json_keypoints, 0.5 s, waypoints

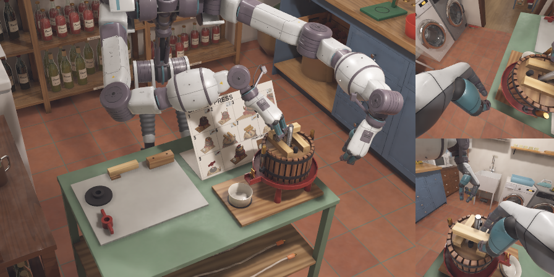R 685 298 274, -9 36 -93, 95 30 3, 23, tips 22 34 153, 30 78 154, 6 77 155. L 820 511 246, -53 -3 -85, -76 47 45, 3, tips 21 -41 153, 24 -76 155, 9 -54 93. Base. Camera 2112 -333 1449, -76 20 -62, 23 97 3
{"right": {"points": [695.5, 254.6, 384.9, 664.9, 292.0, 273.0, 705.6, 304.5, 274.2], "thumb": [22.2, 34.3, 153.1], "index": [30.3, 77.7, 154.4], "middle": [5.5, 76.8, 154.7]}, "left": {"points": [883.3, 514.8, 347.7, 811.2, 516.6, 251.0, 829.0, 505.6, 240.4], "thumb": [21.5, -41.0, 152.7], "index": [23.6, -75.6, 155.5], "middle": [8.6, -54.0, 93.0]}, "base": [0.0, 0.0, 0.000]}

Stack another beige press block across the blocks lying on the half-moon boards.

{"right": {"points": [695.0, 254.4, 378.9, 672.0, 294.1, 267.2, 698.6, 302.4, 268.1], "thumb": [23.1, 51.1, 148.4], "index": [29.9, 69.3, 151.8], "middle": [6.5, 67.8, 150.7]}, "left": {"points": [883.1, 515.0, 347.8, 811.0, 516.7, 251.2, 828.9, 505.7, 240.5], "thumb": [21.4, -40.8, 152.7], "index": [23.5, -75.7, 155.5], "middle": [8.5, -54.7, 92.2]}, "base": [0.0, -0.1, 0.000]}
